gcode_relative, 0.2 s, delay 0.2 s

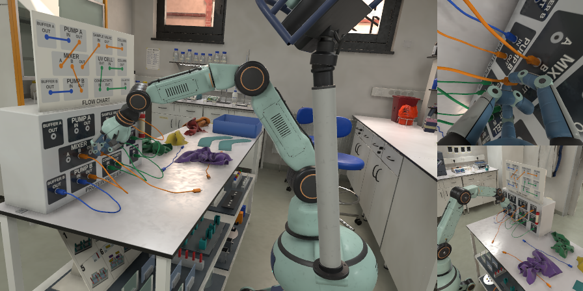R 651 142 152, 60 1 -80, 80 2 60, 18, tips 0 28 103, 11 -1 141, -12 -1 141. Base. Camera 10 928 455, 27 -93 -25, -95 -29 8

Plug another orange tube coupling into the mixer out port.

G91 G1 X1.0 Y0.6 Z-0.1 A0.3 B1.6 C-0.1 S16.2
